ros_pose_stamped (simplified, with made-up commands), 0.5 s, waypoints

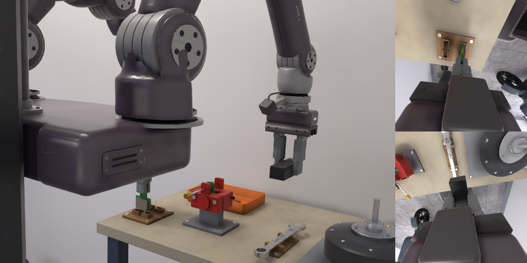R 415 -250 211, 0 1 -100, 1 -100 -1, 31. L 417 152 84, 0 1 -100, -100 0 0, 4. Base. Camera -443 -603 427, 81 56 -16, 57 -82 4
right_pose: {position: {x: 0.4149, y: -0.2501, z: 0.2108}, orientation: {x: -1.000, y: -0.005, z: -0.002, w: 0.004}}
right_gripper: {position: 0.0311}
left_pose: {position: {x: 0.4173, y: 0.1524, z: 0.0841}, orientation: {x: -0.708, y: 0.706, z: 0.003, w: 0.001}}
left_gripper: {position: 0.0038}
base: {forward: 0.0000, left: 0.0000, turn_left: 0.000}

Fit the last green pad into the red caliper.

right_pose: {position: {x: 0.4144, y: -0.2501, z: 0.2111}, orientation: {x: -1.000, y: -0.005, z: -0.002, w: 0.004}}
right_gripper: {position: 0.0001}
left_pose: {position: {x: 0.4313, y: 0.1231, z: 0.1814}, orientation: {x: -0.708, y: 0.706, z: 0.002, w: 0.002}}
left_gripper: {position: 0.0000}
